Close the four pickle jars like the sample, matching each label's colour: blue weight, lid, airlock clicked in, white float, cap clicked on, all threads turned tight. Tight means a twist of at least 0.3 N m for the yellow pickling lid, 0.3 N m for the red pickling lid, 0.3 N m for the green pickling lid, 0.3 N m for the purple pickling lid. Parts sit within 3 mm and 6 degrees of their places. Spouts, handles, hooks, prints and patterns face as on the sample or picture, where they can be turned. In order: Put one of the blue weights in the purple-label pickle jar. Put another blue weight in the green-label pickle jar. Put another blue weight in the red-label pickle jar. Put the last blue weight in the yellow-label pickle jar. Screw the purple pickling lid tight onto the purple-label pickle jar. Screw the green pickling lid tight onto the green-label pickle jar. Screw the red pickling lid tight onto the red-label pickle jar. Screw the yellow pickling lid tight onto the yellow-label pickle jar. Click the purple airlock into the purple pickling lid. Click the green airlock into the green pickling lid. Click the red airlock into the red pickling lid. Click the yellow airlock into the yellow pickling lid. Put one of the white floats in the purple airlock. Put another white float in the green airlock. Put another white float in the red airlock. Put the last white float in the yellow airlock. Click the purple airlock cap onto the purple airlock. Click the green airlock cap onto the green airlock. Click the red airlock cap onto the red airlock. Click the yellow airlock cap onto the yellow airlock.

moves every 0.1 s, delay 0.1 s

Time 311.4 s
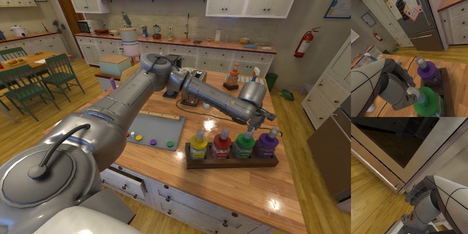C540 R555784167500600500478500403030t515528634i525574635m506574635r489574631e568650188 L589614364500600500419500442015t516466634i526435635m506434636r488454560e480547362 E535540

Lt501482495
Lt501491497i499505498m500505498
Lt500499500i500499500m499500500
Lt500500499m500499500
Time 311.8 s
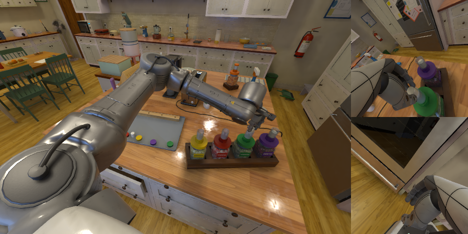C540 R555784167500600500478500403030t515528634i525574635m506574635r489574631e568650188 L589614364500600500419500442016t516467634i526436635m507434635r488454560e480547362 E535540

Lt500500499i500499500m500499500
Lt500500499i500499500m500499500
Lt500501500i500499500m500499500
Lt499504501i500495500m500495500r500500501
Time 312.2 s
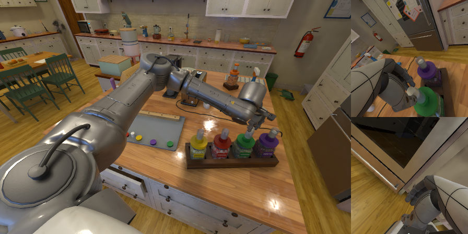C540 R555784167500600500478500403030t515528634i525574635m506574635r489574631e568650188 L589614364500600500419500442020t515468634i526433636m506432636r488454560e480547362 E535540

Lt499506501i500492500m500493500r500502505
Lt499504500m500495499r501503507
Lt500501500i500497500r501503507
Lr500501506
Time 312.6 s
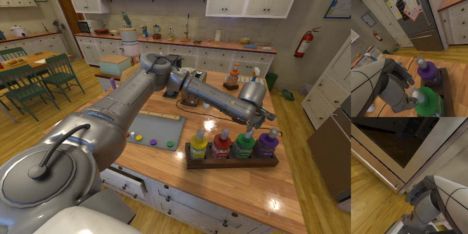C540 R555784167500600500478500403030t515528634i525574635m506574635r489574631e568650188 L589614364500600500419500442032t515473634i526426636m506426635r489456566e480547362 E535540

Lr500500504
L497493499
L494483500500498501500
L482477503501493501500e489481501
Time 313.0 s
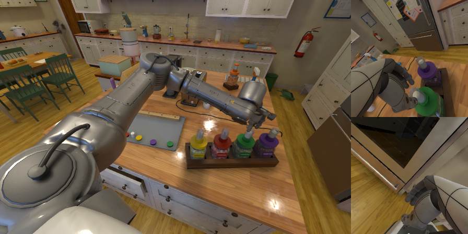C540 R555784167500600500478500403030t515528634i525574635m506574635r489574631e568650188 L588612364500600500419500441031t515473634i526426636m506426635r489457571e480546362 E535540

L463479508501486500500e473483504
L445485512500480500500e459489506
L434492516499477500500e453492505
L430496517500476500500e451494503
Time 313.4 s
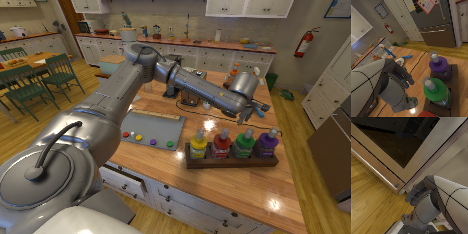C540 R555784168500600500478500402030t515528634i525574635m506574635r489574631e568650187 L572604368500600501433501426031t515473634i526426636m506426635r489457571e470540364 E535540

L430499517500475501500e453493500
L431499516500474501500
L431500516499474501500
L431499516500475501500
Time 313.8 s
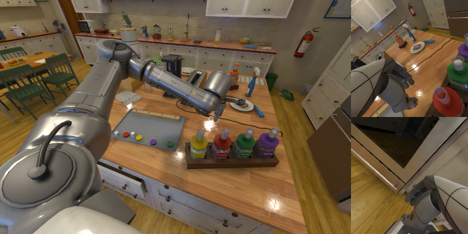C540 R555784167500600500478500402030t515528634i525574635m506574635r489574631e569650187 L545604374501600501463501407031t515473634i526426636m506426635r489457571e450537364 E535540

L430500516500475501500e455493490
L429502516500474501500e456493488
L431505516500474501500e458496487
L432511516500475501500e461500486
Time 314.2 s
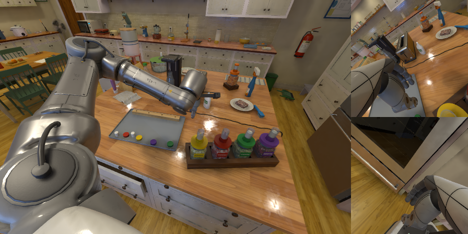C540 R555784167500600500478500402030t515528634i525574635m506574635r489574631e569650187 L517605381501600501498501400031t515473634i526426636m506426635r489457571e430535360 E535540

L434520515499475501500e465503486
L435526515499474501500e469506487
L437528514500474501500e473507488
L438529514500475501500e476506488
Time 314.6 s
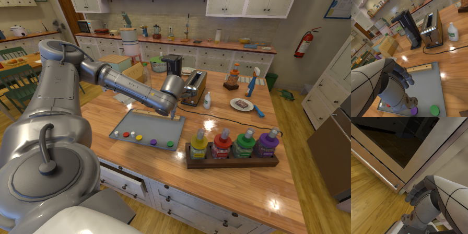C540 R555784168500600500478500402030t515528634i525574635m506574635r489574631e569650187 L490613388501600500533499406031t515473634i526426636m506426635r489457571e415536353 E535540

L438529514500475501500
L438528514501475501500
L438528514501475501500
L438529514500475501500
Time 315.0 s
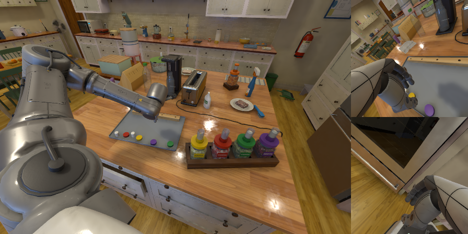C540 R555784168500600500478500402030t515528634i525574635m506574635r489574631e569650187 L465625394500600500564500423031t515473634i526426636m506426635r489457571e405538348 E535540

L438528514500475500500
L442526513501477500500e493503495
L449523511501480501500
L460518508500486501500
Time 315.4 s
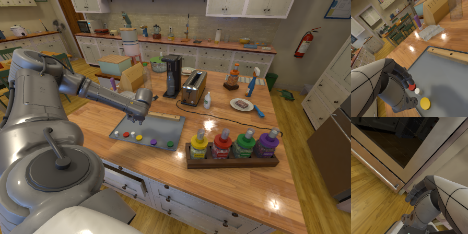C540 R556784167500600500478500403030t515528634i525574635m506574635r489574631e569650187 L440637400501600500586500449031t515473634i526426636m506426635r489457571e399540344 E535540

L470513505500493501500
L482506503
L492502500
L499499499501500500500
